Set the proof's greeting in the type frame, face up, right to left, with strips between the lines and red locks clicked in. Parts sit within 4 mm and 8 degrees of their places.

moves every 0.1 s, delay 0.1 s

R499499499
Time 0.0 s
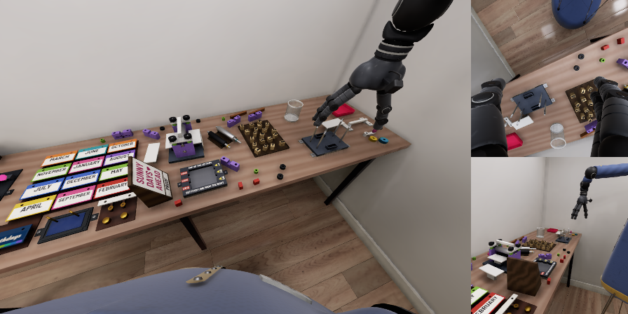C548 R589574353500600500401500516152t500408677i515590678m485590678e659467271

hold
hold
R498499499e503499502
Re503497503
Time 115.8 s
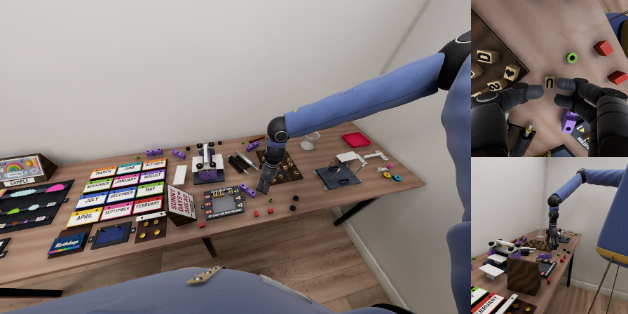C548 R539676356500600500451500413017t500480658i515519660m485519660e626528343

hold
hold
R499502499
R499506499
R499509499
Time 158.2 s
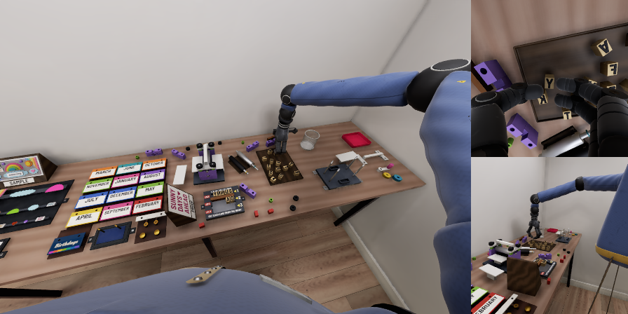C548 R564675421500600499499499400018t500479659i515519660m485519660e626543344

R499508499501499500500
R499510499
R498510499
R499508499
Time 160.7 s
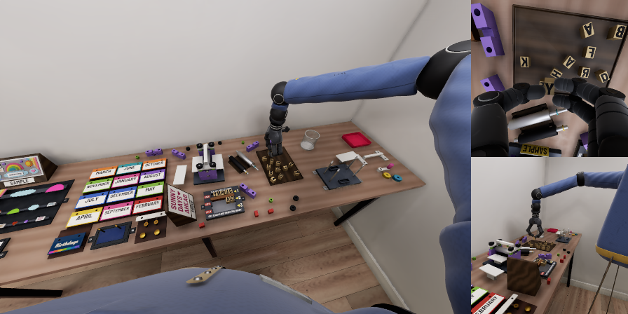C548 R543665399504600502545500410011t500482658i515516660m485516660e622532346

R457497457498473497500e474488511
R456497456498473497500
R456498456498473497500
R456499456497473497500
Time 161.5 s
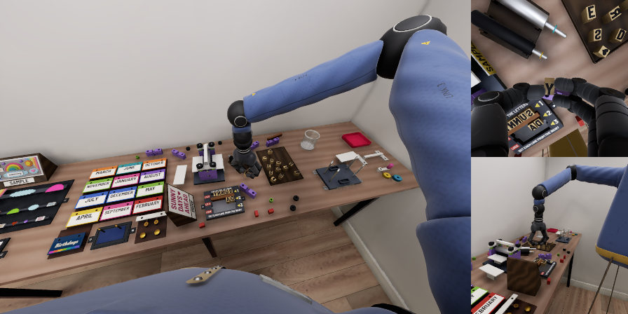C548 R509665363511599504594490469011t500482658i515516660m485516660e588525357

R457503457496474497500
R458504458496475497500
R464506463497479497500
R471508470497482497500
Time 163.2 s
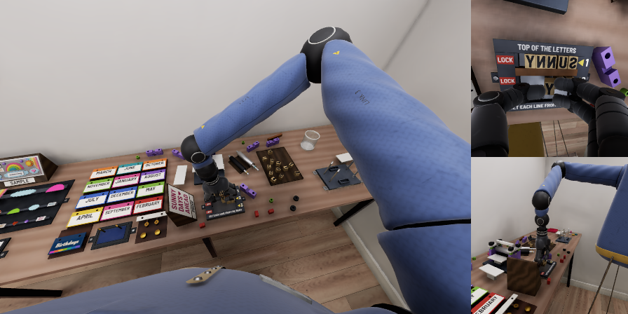C548 R485676337517598504596483522011t500482658i515516660m485516660e556533362

R501509500
R502506500
R502503500
hold
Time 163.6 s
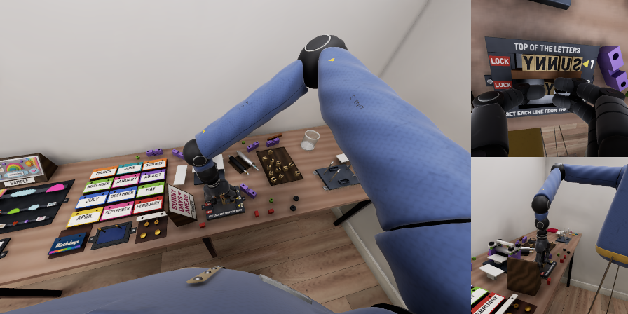C548 R486680338517598504596483522011t500482658i515516660m485516660e556535362

R500499499
hold
hold
Rt500503499
Rt500501500i500499500m500499500
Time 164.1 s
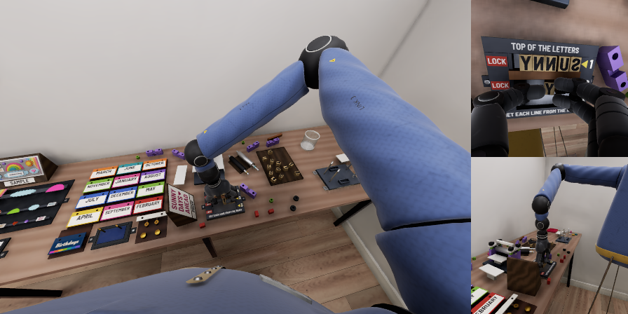C548 R486680338517598505596483522011t500482658i515516660m485516660e556535362

Rt500499500i500501500m500501500
Rt500497500i500502500m500502500
Ri500503500m500503500
Rm500503500
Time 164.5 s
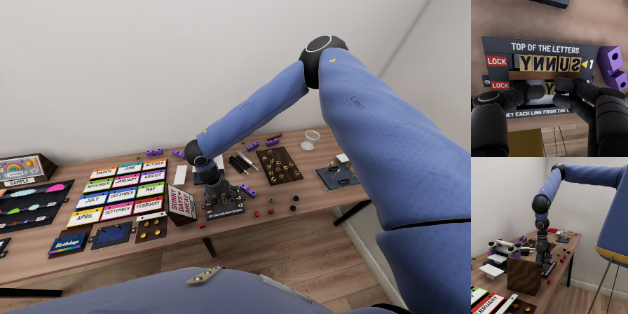C548 R486680338517598505596483522014t500480659i515517660m485517660e556535362

Ri500502500
hold
R499498499
R499492499
R501484501
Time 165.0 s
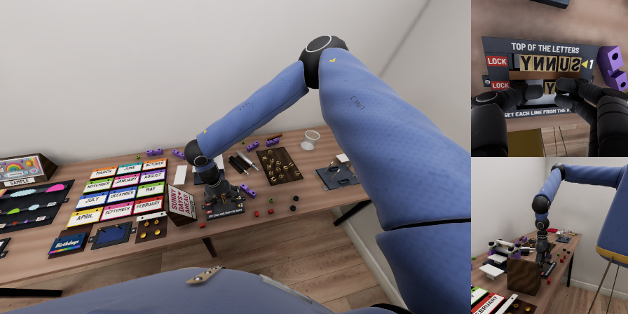C548 R486680337517598505596483522018t500479659i515520660m485519660e556534362

R512480508500502501500
R526481516500505502500
R540487525500508503500
R549493532500510504500
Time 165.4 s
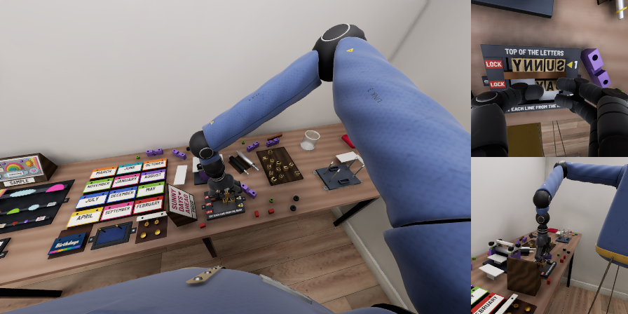C548 R494672343515599504597485517018t500479659i515520660m485519660e574528360

R552496534500510504500e571496487
R552497534501510504500e567495483
R551498535501511504500e566497480
R551499534500510504500
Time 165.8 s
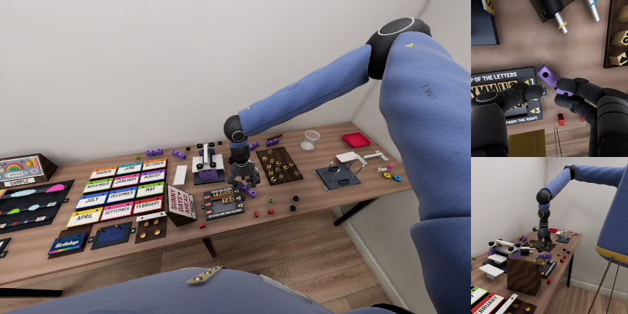C548 R517670359509600502600491502018t500479659i515520660m485519660e603526353

R551502533499510504500
R550504533500510503500
R545504530500509503500
R539504526500508503500e533506483
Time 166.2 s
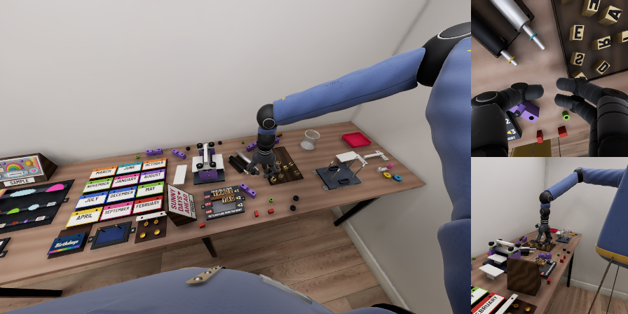C548 R541672376502600500599498485018t500479659i515520660m485520660e625528343

R526506517500506502500
R514506510
R504504504
R500500500
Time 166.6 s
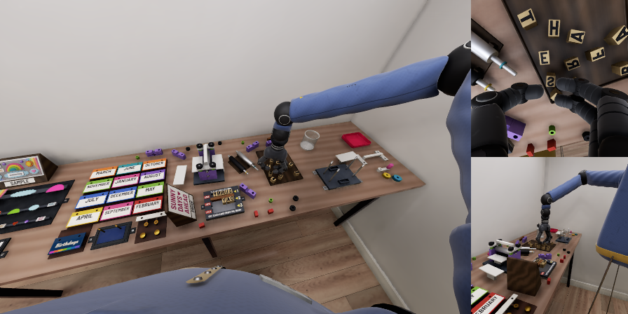C548 R549675381500600499598500479018t500479659i515520660m485520660e631531341

hold
hold
R499498499500501500500
hold
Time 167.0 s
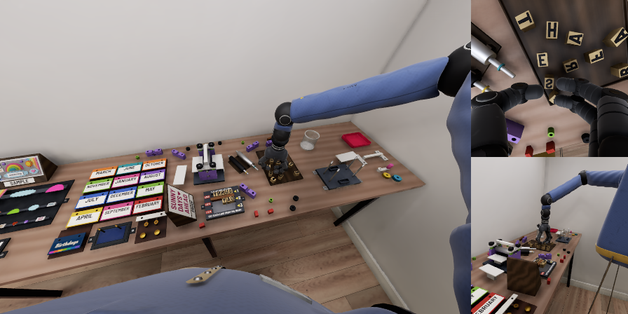C548 R550675381500600500598500479018t500479659i515520660m485520660e631531340

R498501499
R498506499
R498510499
R498511499
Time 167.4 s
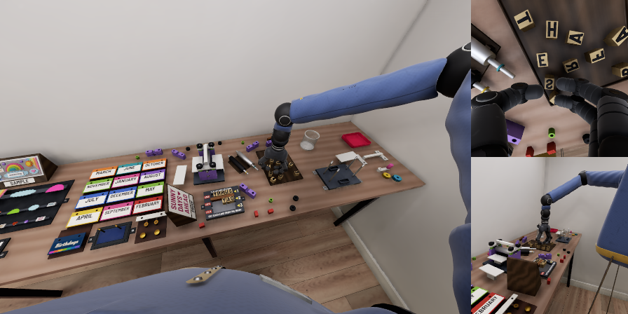C548 R549677381500600499598500478018t500479659i515520660m485520660e631533341

R499510499501500500500
R500507499
R499503498
R499500499
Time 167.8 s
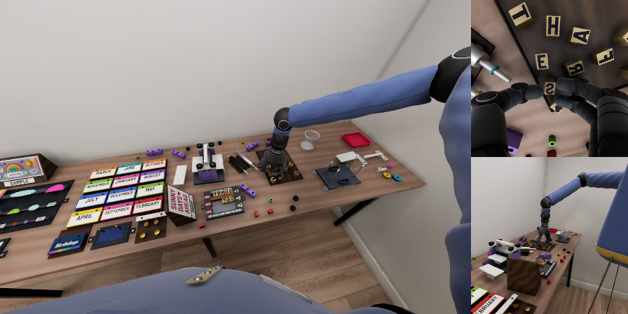C548 R549682381500600500598500478018t500479659i515520660m485520660e630535342

hold
hold
R499499499t500505500i500496500m500495500
Rt500506500i500495500
Ri500495500m500495500
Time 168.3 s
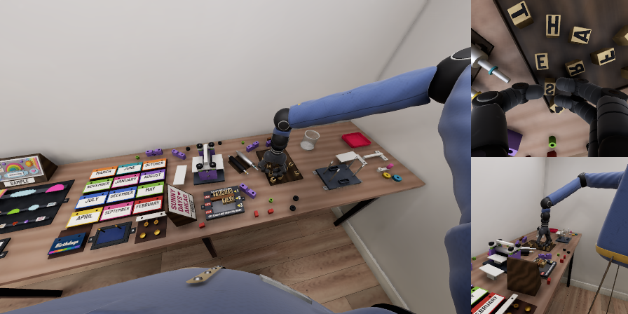C548 R549682381500600500598500478012t500482659i515517660m485517661e631536342

Rt500499500i500499500m500499500
Rt500501498i500499499m500498498
Rt500502498m500497498
R499498499t500503498i500498499
R499493499m500497499
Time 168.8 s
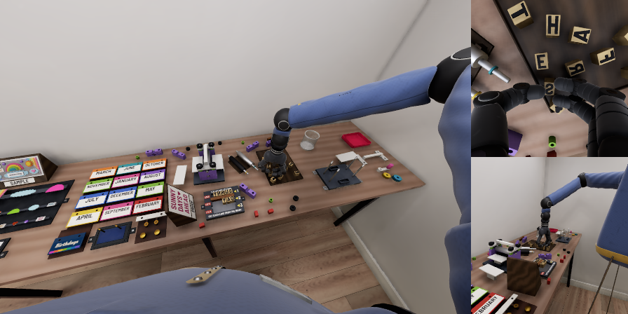C548 R549682381500600500598500478012t500482658i515516660m485516660e631535342

R499485499
R498475499
R495469497e500480496
R482471489500497499500
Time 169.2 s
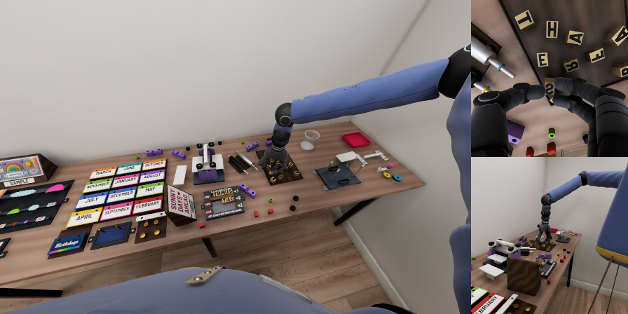C548 R549672380500600500598500478011t500482658i515516660m485516660e631529340

R468476481500494497500
R457485474500493496500
R451491471500492496500
R450495469500491497500
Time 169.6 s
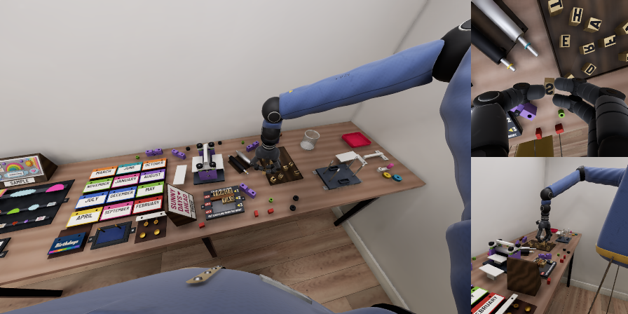C548 R532665370505600501599496489011t500482658i515516660m485516660e618523346

R450496469500491497500e451497520
R451498468500491496500e446497520
R450499469499491496500e445500518
R449501468499492497500e443503516
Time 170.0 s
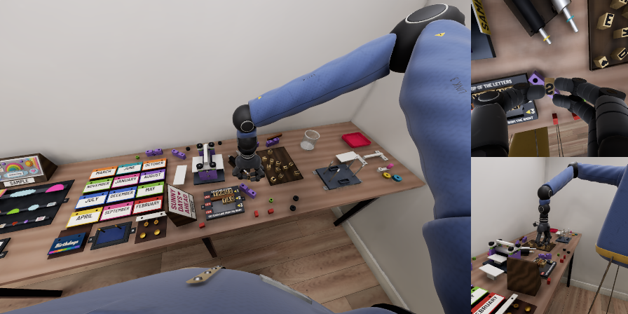C548 R511664356510599502599490503011t500482658i515516660m485516660e593522355

R450501469500492497500
R450502468499491497500
R453505469499491496500
R458507473499493497500
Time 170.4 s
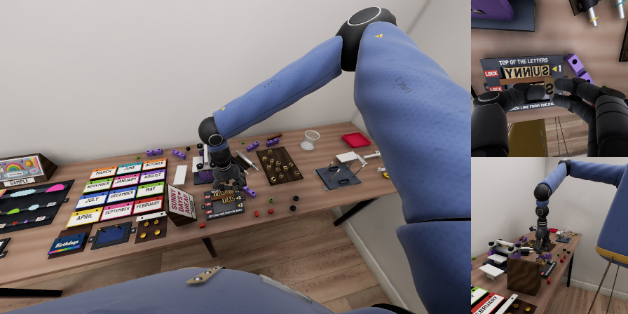C548 R490666342515599503598485516011t500482658i515516660m485516660e566524360

R465509479500495498500
R479511487500496499500
R491512494
R498507498
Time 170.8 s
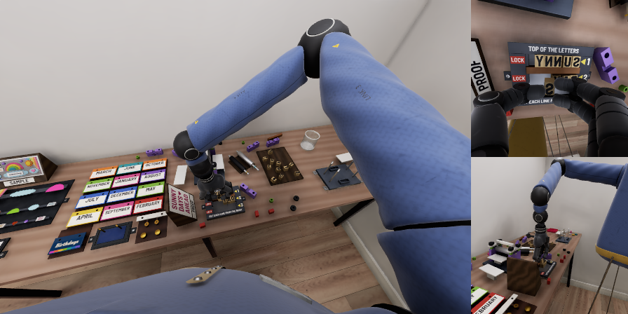C548 R481671337517598504596483522011t500482658i515516660m485516660e553529361

R500501499500500500500
R500499499
hold
hold
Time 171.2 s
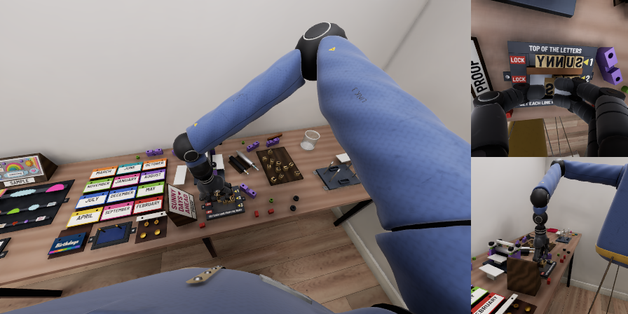C548 R480672336517598504596483522011t500482658i515516660m485516660e552529361

hold
R499504499501500500500
R500509498
R500511499
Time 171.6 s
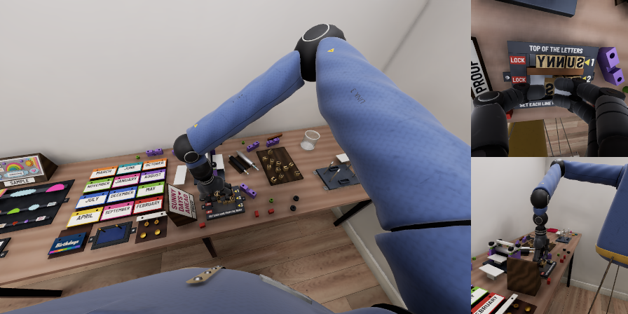C548 R480674336517598505596483522011t500482658i515516660m485516660e551531361

R500511500
R500510499
R501509499
R502506500
